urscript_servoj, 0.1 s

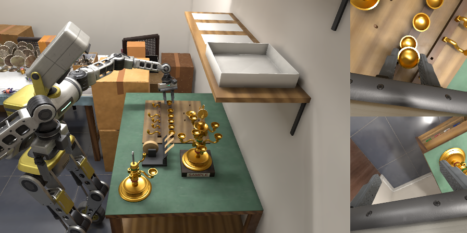R joints 156 73 -114 118 -54 115 -131, 280 -319 348, 0 0 -100, 0 100 0, 110. L joints 88 77 -98 63 -65 75 -76, 452 533 88, 21 -31 -93, -84 -55 0, 37. Torso joints 427. Base. Camera 735 -818 966, -14 80 -58, 98 21 5
servoj([2.7176, 1.2745, -1.9939, 2.0576, -0.9462, 2.0143, -2.2847]) # right
rq_move(0) # right
servoj([1.5317, 1.3390, -1.7023, 1.0945, -1.1302, 1.3012, -1.3179]) # left
rq_move(169) # left
set_torso([0.427])
set_base([0.000, 0.000, 0.0000])

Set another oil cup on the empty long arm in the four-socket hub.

servoj([1.5716, 1.3693, -1.6725, 1.2930, -1.1802, 1.3220, -1.2002]) # left
rq_move(191) # left
set_base([0.000, 0.000, -0.0003])
